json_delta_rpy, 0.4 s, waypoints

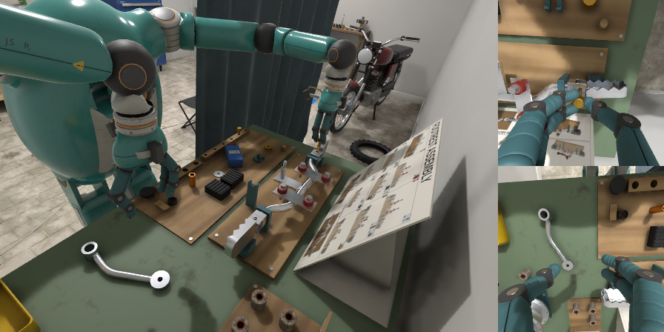R 428 -179 994, -1 0 -100, 1 100 0, 60, tips 0 -39 145, 12 38 146, -12 38 147. L 576 334 967, 4 -4 -100, -1 100 -4, 5, tips 0 11 145, 12 -11 146, -12 -11 147. Base. Camera 762 -406 1346, -41 71 -57, 83 55 9

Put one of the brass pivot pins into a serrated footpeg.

{"right": {"position": {"x": 0.1, "y": -0.2, "z": 0.0}, "grip": 0.48, "thumb": {"thumb_x": 0.0, "thumb_y": -0.5, "thumb_z": 0.0}, "index": {"index_x": 0.0, "index_y": 0.6, "index_z": -0.2}, "middle": {"middle_x": 0.0, "middle_y": -0.2, "middle_z": -0.2}}, "left": {"position": {"x": 0.1, "y": -0.2, "z": -7.0}, "grip": 0.00, "thumb": {"thumb_x": 0.0, "thumb_y": -6.7, "thumb_z": -2.7}, "index": {"index_x": 0.0, "index_y": 4.8, "index_z": -1.9}, "middle": {"middle_x": 0.0, "middle_y": 7.6, "middle_z": -2.8}}, "base": {"forward": 0.0, "left": -0.1, "turn_left": 0.0}}
